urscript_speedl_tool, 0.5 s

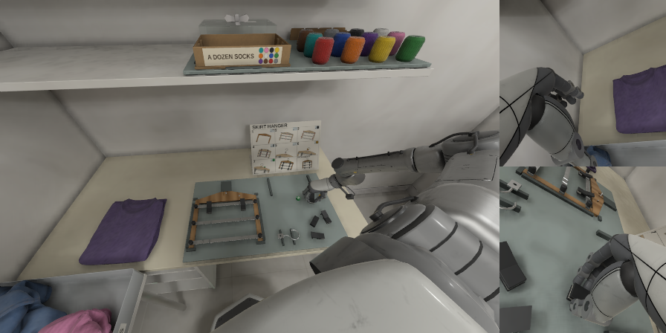R 319 728 470, 0 100 0, -98 0 22, 19, tips 16 32 134, 25 67 135, 6 68 135, -11 44 67. L -606 362 92, 0 100 0, 48 0 -88, 104, tips 9 10 133, 25 -112 135, 6 -113 135, -11 -113 131. Base. Head -29 46. Camera 1534, 0 72 70, 100 0 0

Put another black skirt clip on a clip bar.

speedl(in_tool([0.091, 0.146, -0.040, 0.01, 0.00, -0.15]), a=5) # right
rq_move(245) # right
set_thumb([-0.002, 0.001, -0.001]) # right
set_index([0.001, 0.000, 0.002]) # right
set_middle([0.000, 0.000, 0.000]) # right
set_ring([0.000, 0.002, -0.007]) # right
speedl(in_tool([0.000, 0.000, 0.000, 0.00, 0.00, 0.00]), a=5) # left
rq_move(0) # left
set_thumb([0.000, 0.000, 0.000]) # left
set_index([0.000, 0.000, 0.000]) # left
set_middle([0.000, 0.000, 0.000]) # left
set_ring([0.000, 0.000, 0.000]) # left
set_base([0.000, 0.000, 0.000])
set_head([0.00, 0.00])
